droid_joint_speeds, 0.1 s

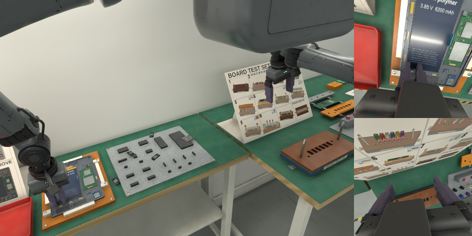R joints -35 10 8 135 3 -100 -1, 239 -351 175, 1 -20 -98, -4 -98 20, 94. L joints 23 78 -78 91 -29 -13 94, 276 521 29, 11 0 -99, -1 -100 0, 15. Torso joints 598. Base. Camera -362 405 587, 78 -38 -49, -46 -89 -6

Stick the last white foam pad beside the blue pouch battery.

[-0.06, 0.00, 0.00, 0.02, 0.00, 0.02, 0.01, 0.00, -0.71, 0.41, -0.22, 0.46, 2.00, -0.09, -0.31, 0.81, 0.000, 0.000, 0.000, 0.00]
